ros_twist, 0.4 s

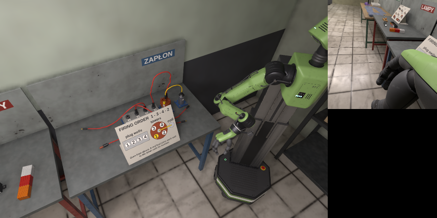R 436 -362 339, 43 4 -90, 23 -97 7, 28, tips 16 25 125, 24 69 125, 6 68 126, -10 40 66. Base. Camera 1076 -502 1348, -64 -18 -75, -26 97 -1

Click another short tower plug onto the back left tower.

twist: {linear: {x: 0.000, y: 0.000, z: 0.000}, angular: {x: 0.00, y: 0.00, z: 0.00}}
gripper: {position: 0.029}
thumb: {thumb_x: 0.000, thumb_y: 0.000, thumb_z: 0.000}
index: {index_x: 0.000, index_y: 0.000, index_z: 0.000}
middle: {middle_x: 0.000, middle_y: 0.000, middle_z: 0.000}
ring: {ring_x: 0.000, ring_y: 0.000, ring_z: 0.000}
cmd_vel: {linear: {x: 0.317, y: -0.040}, angular: {z: -0.652}}
